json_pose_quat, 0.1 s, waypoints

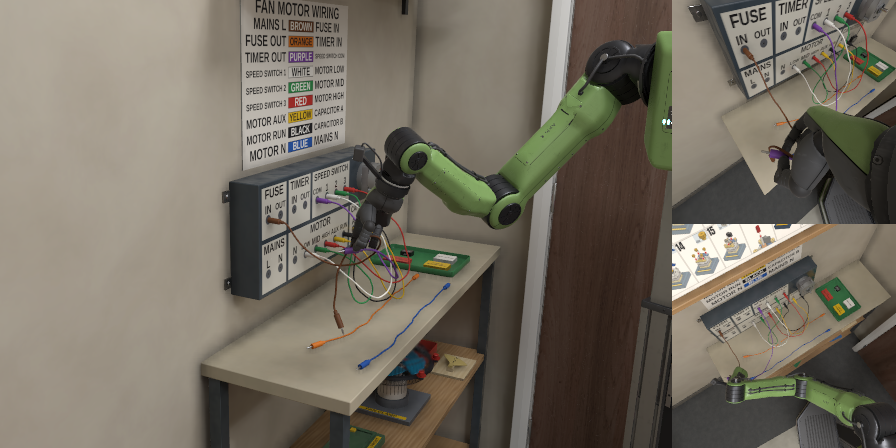R 553 -390 257, 50 12 -86, -47 -80 -39, 1, tips 17 35 106, 19 56 108, 6 45 64, -10 42 57. Base. Camera 1355 576 647, -60 -76 -25, -79 61 2
{"arm": {"position": [0.553, -0.390, 0.257], "rotation": [0.139, -0.920, 0.288, -0.228], "gripper": 0.001, "thumb": [0.017, 0.035, 0.106], "index": [0.019, 0.056, 0.108], "middle": [0.006, 0.045, 0.064], "ring": [-0.010, 0.042, 0.057]}, "base": [0.000, 0.000, 0.000]}

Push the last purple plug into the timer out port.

{"arm": {"position": [0.543, -0.410, 0.262], "rotation": [0.140, -0.920, 0.285, -0.228], "thumb": [0.018, 0.040, 0.104], "index": [0.020, 0.051, 0.106], "middle": [0.006, 0.045, 0.063]}}
